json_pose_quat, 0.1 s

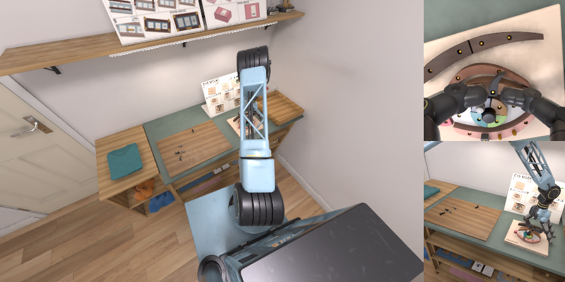R 715 -410 51, 2 2 -100, -20 -98 -2, 15, tips 0 -20 158, 30 117 164, 0 18 160, -30 118 163. Camera 9 177 904, 55 -21 -81, -36 -93 0
{"arm": {"position": [0.715, -0.410, 0.051], "rotation": [0.010, -0.995, 0.103, -0.009], "gripper": 0.015, "thumb": [0.000, -0.020, 0.158], "index": [0.030, 0.117, 0.164], "middle": [0.000, 0.018, 0.160], "ring": [-0.030, 0.118, 0.163]}}

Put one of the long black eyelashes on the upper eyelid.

{"arm": {"position": [0.714, -0.409, 0.056], "gripper": 0.016, "thumb": [0.000, -0.021, 0.158], "index": [0.030, 0.121, 0.160], "middle": [0.000, 0.019, 0.160], "ring": [-0.030, 0.120, 0.161]}}
